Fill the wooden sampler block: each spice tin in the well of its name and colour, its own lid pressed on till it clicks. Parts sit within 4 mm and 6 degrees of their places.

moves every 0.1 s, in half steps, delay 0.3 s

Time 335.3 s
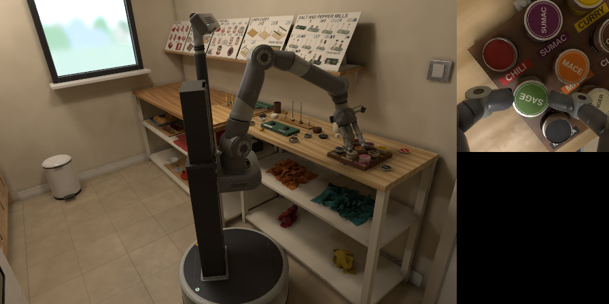C525 R635655589525596492493493400038t500466658i530626656m500527661r470626656e529547580

R500516500
R502522499
R502530499
R502536499
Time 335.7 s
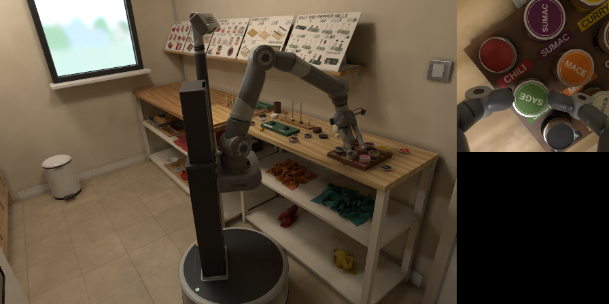C525 R635658589526596492493493400038t500466658i530626656m500527660r470626656e530547581

R500532500
R500518500
R496496501i500501499r500500499
R496486501i500504496r500502498
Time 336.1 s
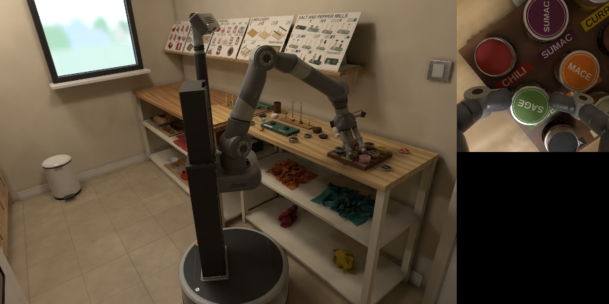C525 R636663589525596491493493401039t500466657i530626656m500528660r470628654e532548582

R496480501
R496480501i500499500r500499500
R498490501i500498502r500498501
hold
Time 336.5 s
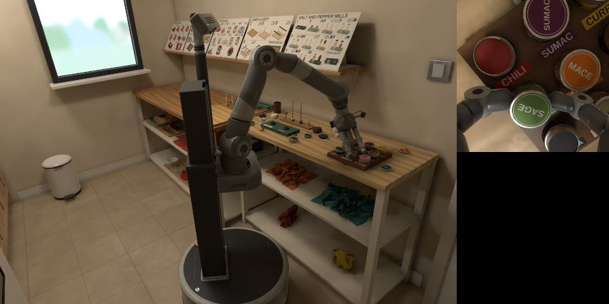C525 R635661589525596491493493401039t500466657i530627654m500528660r470627655e532548582

hold
R501500498501500504500
R501500498500500508500
R504504499499502511500
